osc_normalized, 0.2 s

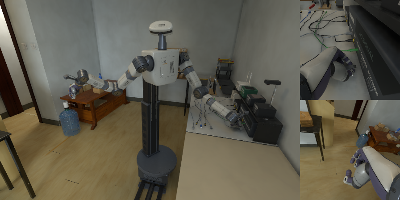R -191 -692 288, 4 -33 -94, -99 -13 0, 11, tips 17 28 106, 17 66 108, 7 43 74, -10 40 66, -21 39 59. L 609 403 15, 43 42 -80, 70 -71 1, 3, tips 15 -37 123, 15 -63 126, 6 -46 62, -10 -43 56, -22 -42 51. Base. Camera 1029 -828 719, -75 54 -39, 59 81 -1

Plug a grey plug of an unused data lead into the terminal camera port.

[0.000, 0.000, 0.000, 0.000, 0.000, 0.000, 0.76, 0.000, 0.000, 0.000, 0.000, 0.000, 0.000, 0.000, 0.000, 0.000, 0.000, 0.000, 0.000, 0.000, 0.000, 0.000, 0.000, 0.000, 0.000, 0.000, 0.000, 0.000, 1.00, -0.007, 0.058, 0.022, -0.009, -0.066, 0.022, 0.000, 0.000, 0.000, 0.000, 0.000, 0.000, 0.000, 0.000, 0.000, 0.000, 0.000, 0.000]
